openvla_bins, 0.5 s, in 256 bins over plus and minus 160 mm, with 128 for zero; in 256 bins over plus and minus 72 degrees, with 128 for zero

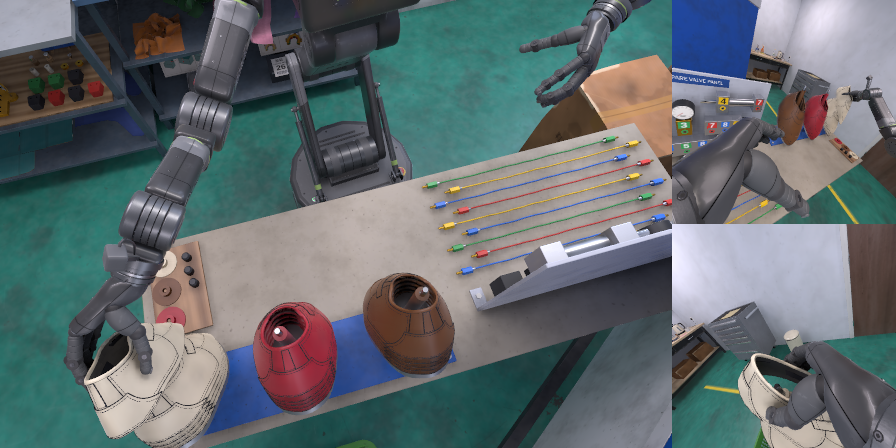R -309 211 579, 23 96 16, -97 24 -7, 62, tips 15 9 124, 21 83 125, 4 87 125, -12 90 122, -28 105 102. L 377 -292 776, -83 30 47, -7 -89 44, 96, tips 16 12 123, 21 -102 125, 3 -106 126, -13 -107 122, -27 -102 104. Base. Camera 993, -2 -38 -92

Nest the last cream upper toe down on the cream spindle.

130 147 165 127 128 129 73 128 128 128 128 127 128 128 128 128 128 127 128 128 128 128 128 127 128 128 128 128 255 128 128 128 128 128 128 128 128 128 128 128 128 128 128 128 128 128 128
